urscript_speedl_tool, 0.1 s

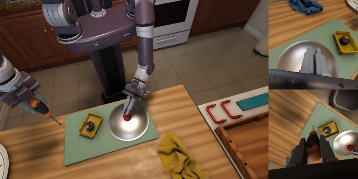R -358 415 247, 0 100 0, 55 0 83, 32. L -68 588 304, -43 54 -72, -86 0 51, 8. Base. Camera 693, -4 81 59, 100 5 0

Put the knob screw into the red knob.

speedl(in_tool([0.000, 0.000, 0.000, 0.00, 0.00, 0.00]), a=5) # right
rq_move(255) # right
speedl(in_tool([-0.013, 0.000, 0.007, 0.00, 0.00, 0.00]), a=5) # left
rq_move(255) # left
set_base([0.000, 0.000, 0.00])
